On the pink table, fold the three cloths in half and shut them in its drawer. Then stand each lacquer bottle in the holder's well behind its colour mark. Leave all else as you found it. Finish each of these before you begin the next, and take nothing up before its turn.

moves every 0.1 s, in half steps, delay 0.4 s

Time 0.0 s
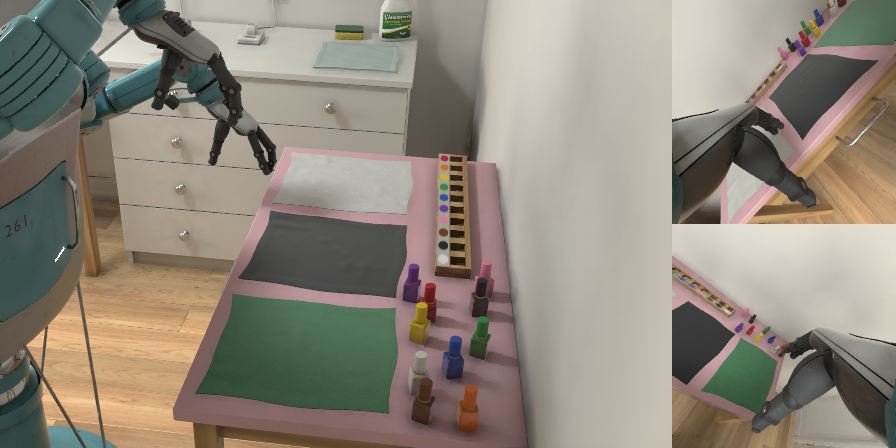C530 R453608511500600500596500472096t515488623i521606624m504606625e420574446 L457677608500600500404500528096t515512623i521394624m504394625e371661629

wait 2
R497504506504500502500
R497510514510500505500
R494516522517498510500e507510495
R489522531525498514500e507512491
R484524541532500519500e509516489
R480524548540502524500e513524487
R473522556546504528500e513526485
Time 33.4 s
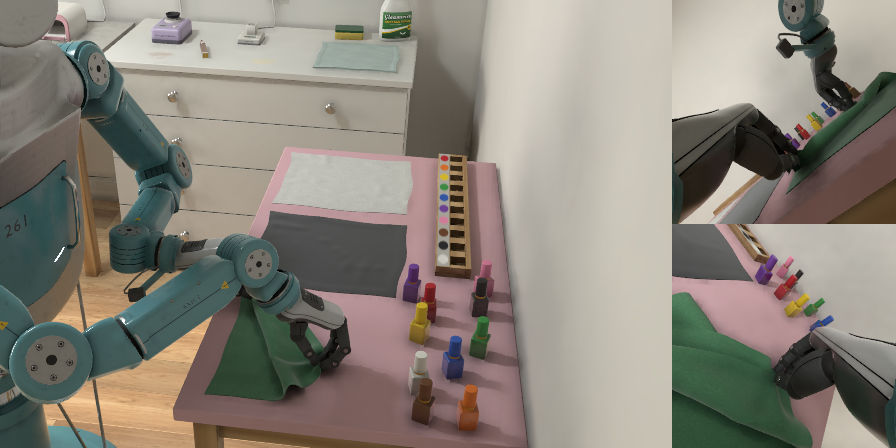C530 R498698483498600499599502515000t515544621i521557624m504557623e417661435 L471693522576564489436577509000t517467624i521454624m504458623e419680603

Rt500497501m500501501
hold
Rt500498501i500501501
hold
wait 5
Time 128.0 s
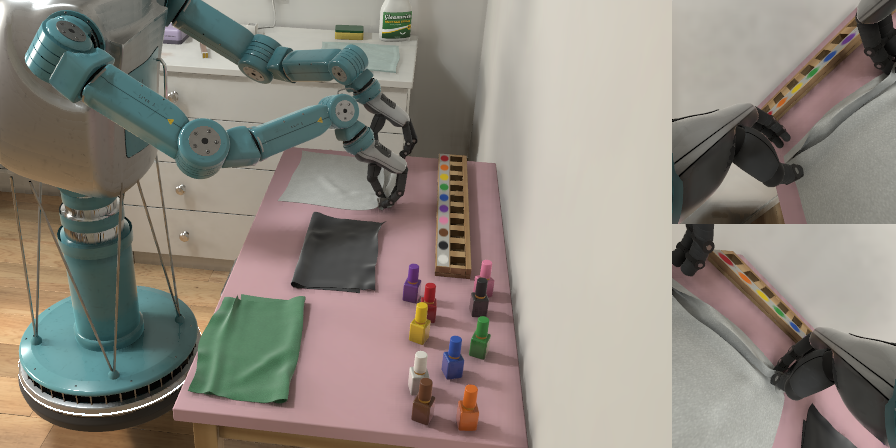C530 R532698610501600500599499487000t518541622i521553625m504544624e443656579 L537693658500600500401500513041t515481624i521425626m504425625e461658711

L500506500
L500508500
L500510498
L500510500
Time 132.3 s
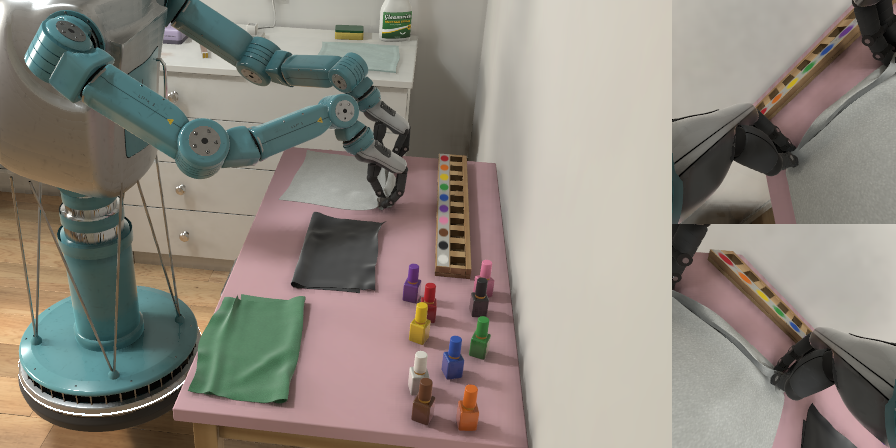C530 R532698610501600500599499487000t518541622i521553625m504544624e443656579 L537697658500600500401500513000t515465625i521451625m504451625e460659711

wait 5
R498494500 L498498502
R496486502 L498490502
R496480502 L496482502
R494476501 L494474499
R490474503 L492472501
R486476503 L490474501
R482478502 L484478503
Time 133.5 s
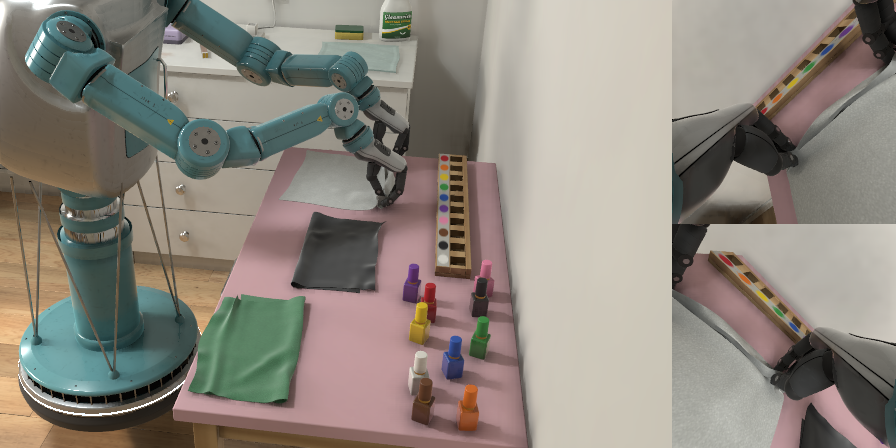C530 R532696610501600500599499487000t518541622i521553625m504544624e443656578 L537696658500600500401500513000t515465625i521451625m504451625e460659711

R480480502 L482480504
R482484502 L482484504
R484488503 L484488503
L490494501
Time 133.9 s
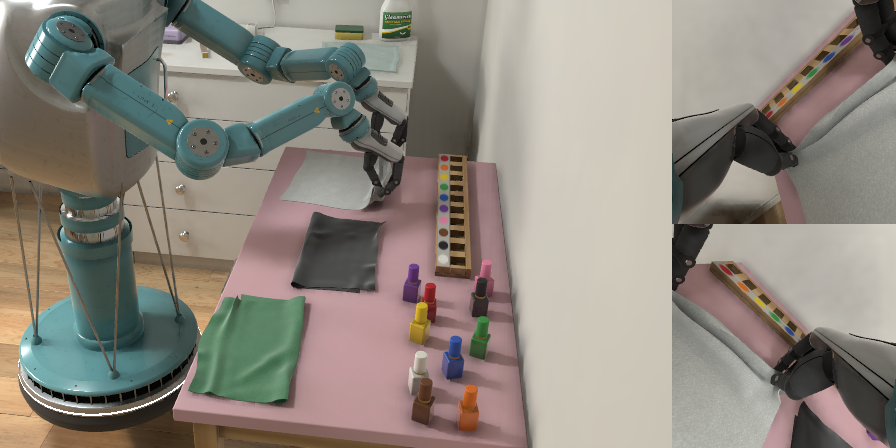C530 R529691611501600500599499487000t518541622i521553625m504544624e443656577 L535691658500600500401500513000t515465625i521451625m504451625e460659712

hold
R500500500
hold
L498500500
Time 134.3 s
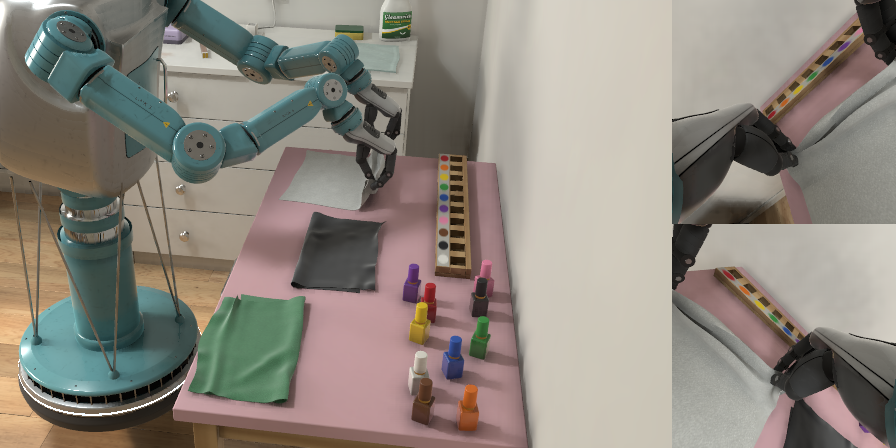C530 R526688611501600500599499487000t518541622i521553625m504544624e442657574 L531687659500600500401500513000t515465625i521451625m504451625e460659714

R492496501 L494498501500500498500
R484492505500500498500 L488498503
R475490506500502498500 L484496505500502498500
R473490506498502498500 L482496504500502496500
R471492507498502496500 L480496504500502496500
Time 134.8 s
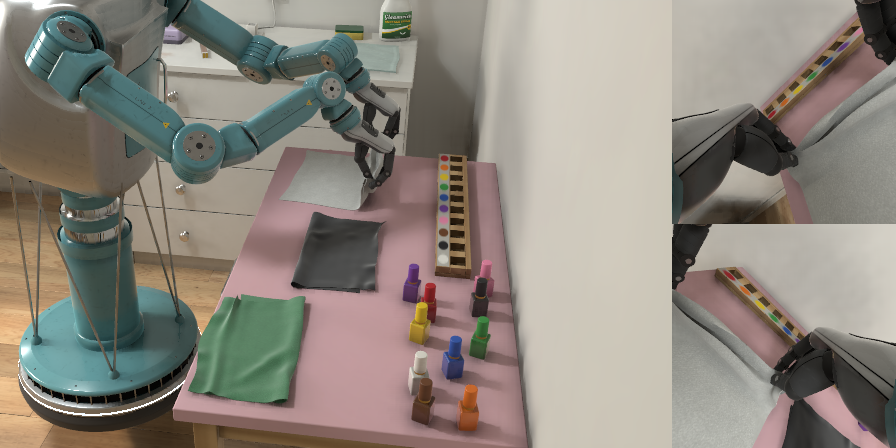C530 R525687611501600500599499487000t518541622i521553625m504544624e442657574 L531687659500600500401500513000t515465625i521451625m504451625e460660715

R467494509500502496500 L477498506500502496500
R463496509500502496500 L475498508498502496500
R463498509498504496500 L473502506499504494500
R461502511499504492500 L473504506499504492500e485514529
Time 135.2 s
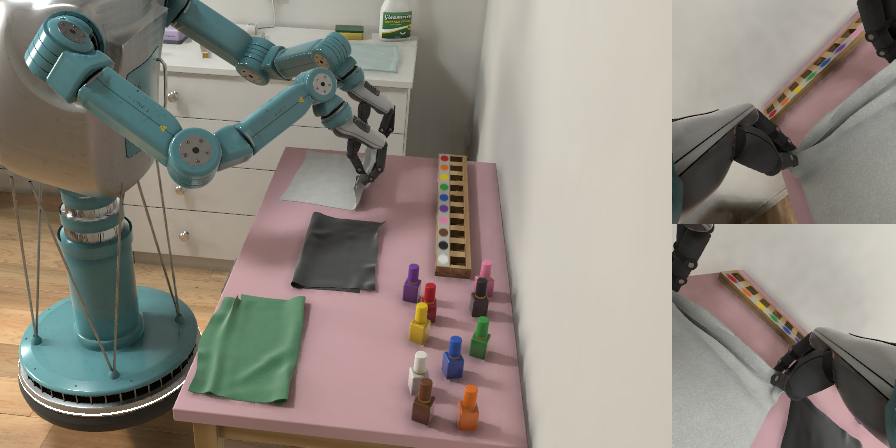C530 R521685612502600500599498486000t518541622i521553625m504544624e440658573 L528686660502600500401502514000t515465625i521451625m504451625e458661717

R459506510499504490500e477518484 L471506505499504490500
R459510510497502490500 L473508508499504490500
R461512509497502490500 L471512505497502490500
R461514509499504490500 L473512506497502488500
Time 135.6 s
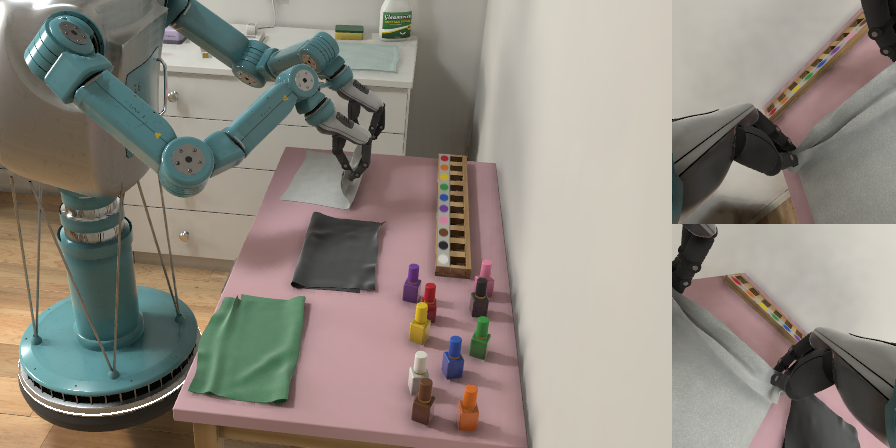C530 R514684614506600499599494484000t518541622i521553625m504544624e436662570 L523686661506600499401506515000t515465625i521451625m504451625e455665721

R463514509497504488500 L475512506497504488500
R465516509497502488500 L477512506499502488500
R469518507497502488500 L478514504499502488500
R473520506497502490500 L480514504497502490500
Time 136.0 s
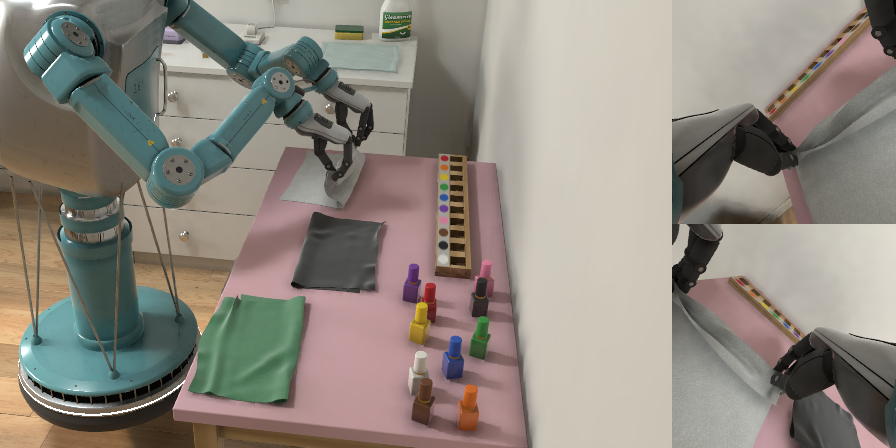C530 R505686616514599497597485482000t518541622i521553625m504544624e431666567 L517687662514599498403514518000t515465625i521451625m504451625e451668727

R475520506497500490500 L482514502497502490500
R479518506499500492500 L486512503499500492500
R482516504499502494500 L488510501499500492500
R490510501498502496500 L492506501
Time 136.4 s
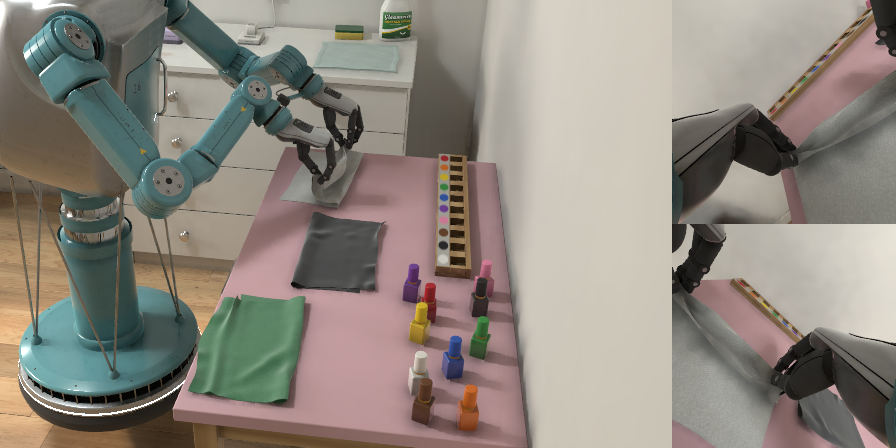C530 R498689618523597495595476480000t518541622i521553625m504544624e425671566 L512690663523597496405524519000t515465625i521450625m504451625e445672732

hold
L500500500
hold
hold
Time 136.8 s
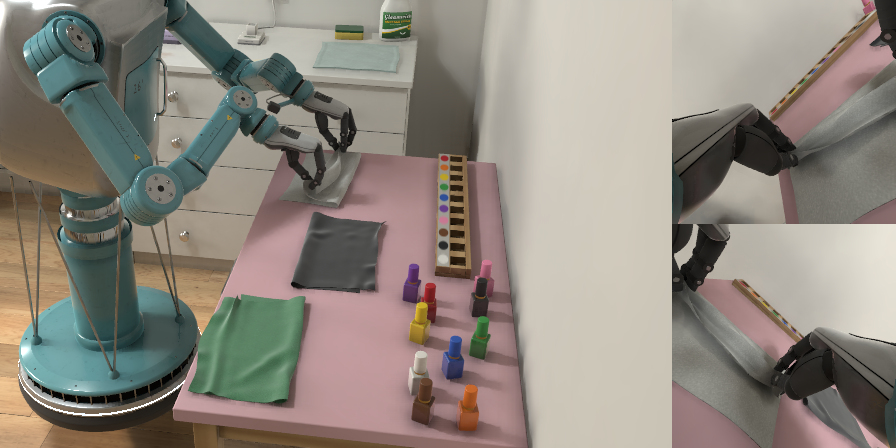C530 R494693619529595494593470480000t518541622i521554625m504544624e421674565 L509692664530595494407530519000t515465625i521450625m504451625e441675735

hold
R500500502 L502500502
R500498502
hold
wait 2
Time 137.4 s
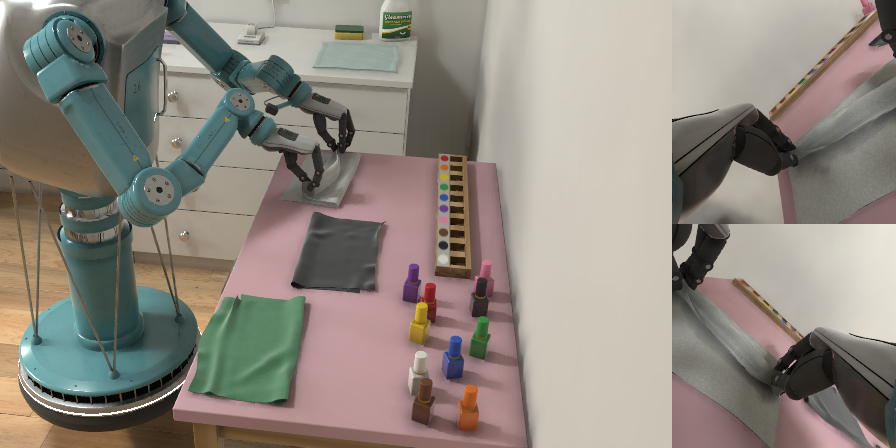C530 R493693619530595493593469480000t518541622i521554625m504544624e420675565 L509693664530595494407531519000t515465625i521450625m504451625e440675735

Rt502528485i498479489m501493494 Lt505463482i497523488m501511494
Rt499512495i499492496m500505499 Lt502480492i499508496m500500498
Rt498493501i500508500m500516501 Lt501501499i500488501m501486500
Rt497486502i500513500m500520502 Lt500509500i500484501m502485501
Rt497483503i500514501m500520502 Lt500512500i500480500m502484500
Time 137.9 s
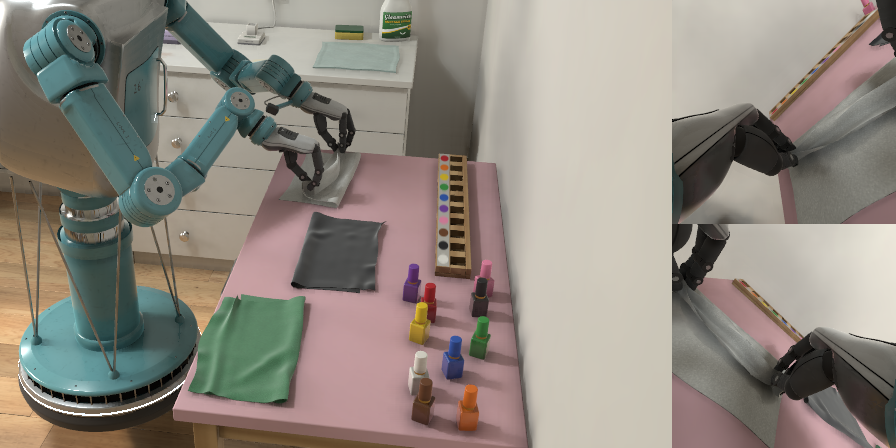C530 R493693619530595493593469480000t518541622i521554625m504544624e421675566 L509693664530595494407531519000t515465625i521450625m504451625e440675735

Rt498489502i500508501m500511501 Li500490499m501491500
Rt500496500m500504500 Lt500504500i500497499m500497500
hold
Rt500501500m500499500 Lt500499500i500501500
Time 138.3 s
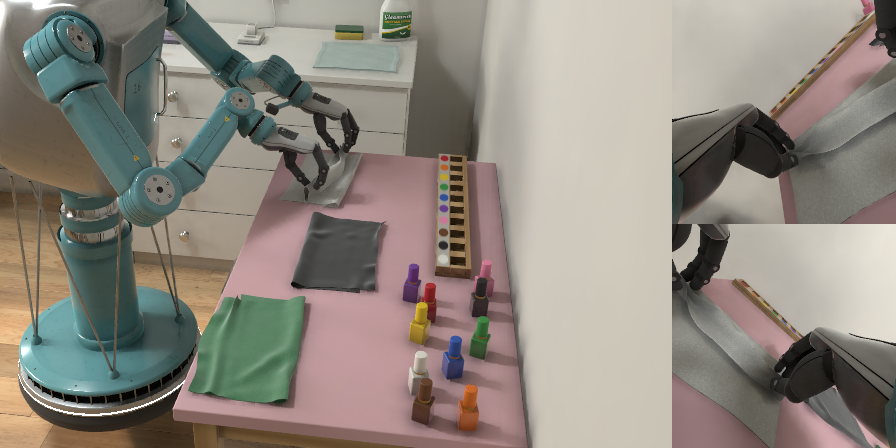C530 R493693619530595493593469480015t516533623i521563625m504561625e421675566 L509693664530595494407531519015t515468624i521438626m504438625e440675735

hold
R500498500 L500498500
R500496500 L500496500
R502494500 L500494500
R500494500 L500494500
R500492500 L500492500
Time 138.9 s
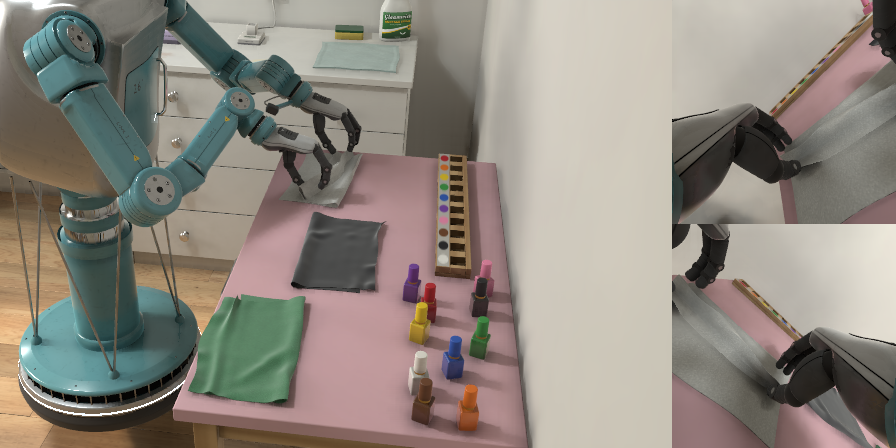C530 R493693619530595493593469480027t515526624i521568626m504568625e421675566 L509693664530595494407531519027t515474624i521432625m504433625e440675735

R500488500 L500488500
R500486500 L500486500
R500486500 L500486500
R500488500 L500488500
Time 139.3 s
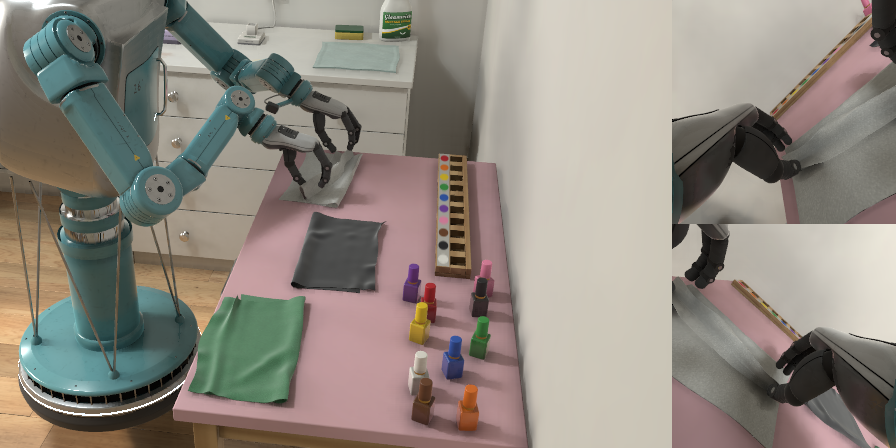C530 R493692619530595493593469480026t515527624i521568626m504568625e421674566 L509692664530595494407531519026t515474624i521432625m504433625e441675735

hold
hold
hold
R512500499502500504500t500505500i500494500m500495500e510492497 L512500495500500504500t500496500i500505500m500505500
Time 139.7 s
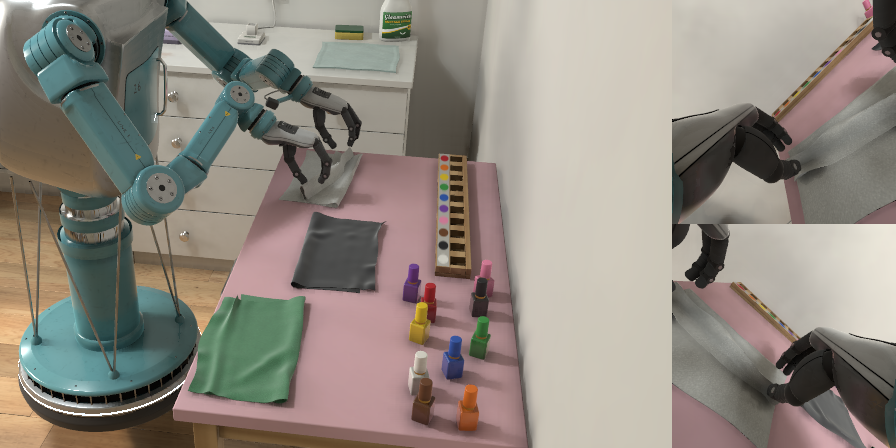C530 R493689619530595493593469480026t515527624i521568626m504568625e422674566 L509689664530595494407531519026t515474624i521432625m504433625e442674735

R522500496503500508500 L527500490501500508500
R531500495503500512500t500505500i500494500m500494500 L535500487503500512500i500505500m500506500
R531502495503500514500t500505500i500494500m500494500 L535502489503500514500t500497500i500505500m500506500
R529502495503500516500t500504500i500494500m500494500 L533504491503500516500t500497500i500505500m500506500
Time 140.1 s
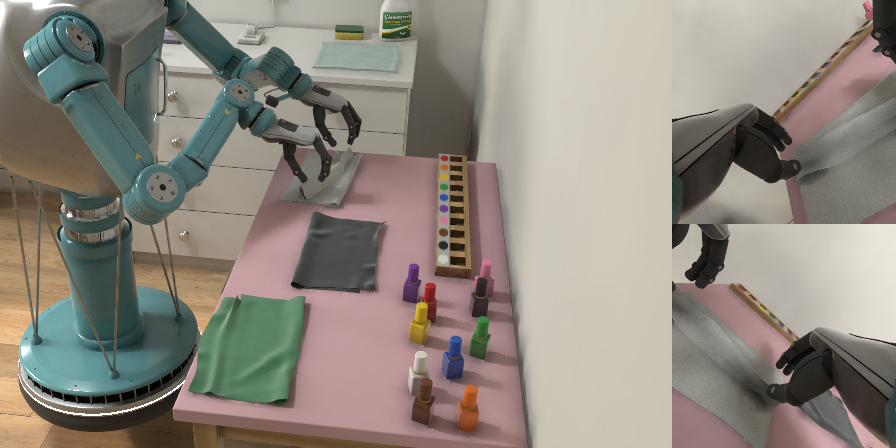C530 R493688619530595493593469480026t515527624i521568626m504568625e422674566 L509688664530595494407531519026t515474624i521432625m504433625e442674735

R524506496505500516500t500504500i500494500m500494500 L529506493505500516500i500505500m500506500
R520510498505500516500t500505500i500494500m500494500 L523508494505500516500t500497501i500505500m500506500e526478480
R514514497503500514500t500505500i500494500m500494500 L516512495503500516500t500497501i500505500m500506500
R510516499503498512500t500505500i500493499m500494500 L510518497501500514500t500496500i500506500
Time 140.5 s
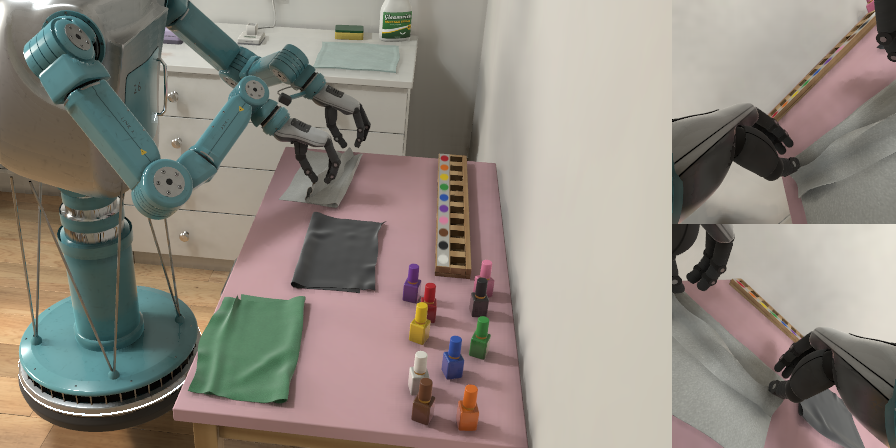C530 R499689618522597495595477479014t515532624i521561626m504561626e426671567 L515689662522597495405523520016t515469624i521438625m504439626e447671730

R506520499503500510500t500505500i500497499m500497499 L504520498501500510500t500494500i500505500
R502520498501500506500t500506498i499495498m500497498 L502520500t500494500
R500520500t501514495i499491496m500496497 L502520500t500494500
R498516500t501511496i499492497m500497499 L500516500t500495498i499504498m500502499
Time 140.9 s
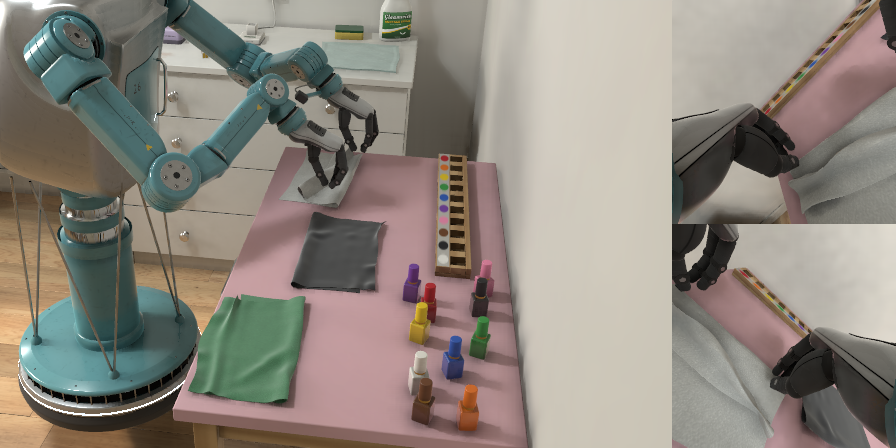C530 R502691618510599498597490479001t515538625i521554626m504553626e430669570 L520691661510599498403510520006t515466625i521445626m504447626e452667725

R498512500t501503499i500497499m500500501 L496512500t501483493i498513495m500508497
R490506501 L488506503t503471485i497522489m501512494
R480502504i499495498m500499499 L479504506t506464479i497528485m501513493
R473500506t502517493i498486494m501494497 L475502508
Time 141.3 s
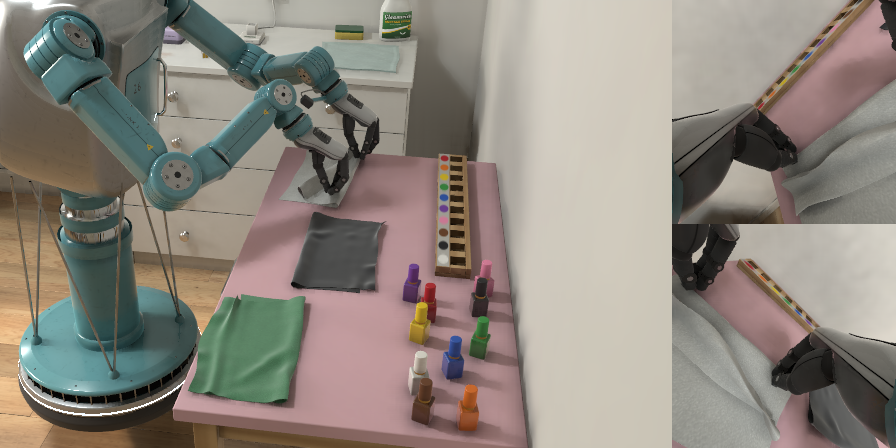C530 R503695618505600499598495479000t515542624i521551625m504549624e430669570 L521695661505600499402506520000t515460625i521449626m504449626e453667724

R473500506t504530485i497477489m501490494 L473502508
R473500506t506537479i497473485m501488493e493504491 L473502508t506469481
R473502506e493502491 L473500506
R473500506t505527486i498482490m500493496 L473500506
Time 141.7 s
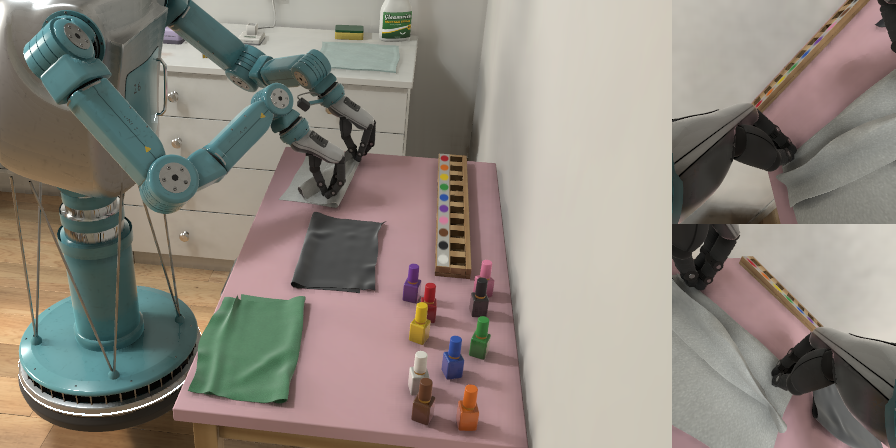C530 R501697618505600499598495479000t515541624i521551626m504549625e428671570 L518696661506600499402506520000t514454622i522451625m504455624e451669725

R473500506t506532482i496476487m501489494 L473500506
R473500506t507533480i496475485 L473502506
R473500506i496474485 L473500506
R473500506t507533480m502488493 L473500506
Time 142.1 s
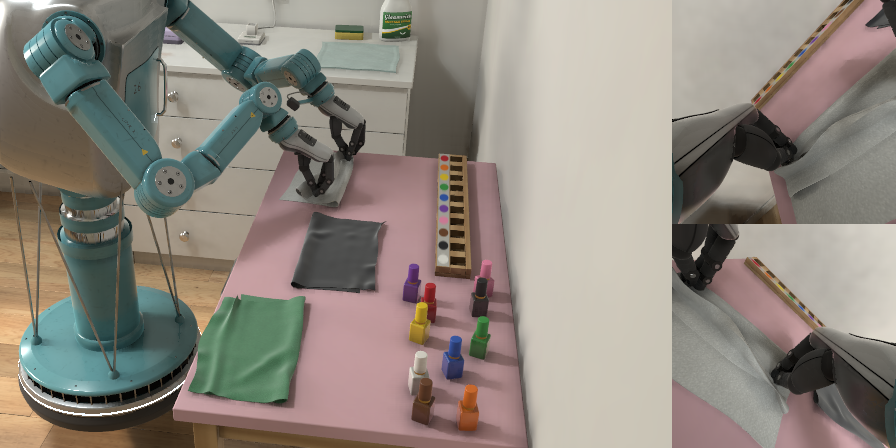C530 R495697619506600499598494479000t513545623i521548625m504547624e426672569 L512696662506600499402506520000t514454622i522451625m505455624e448671728

R475500506t507532481i496476486 L475500506
R484500503 L484500505
L494500501
R500502500t507532481
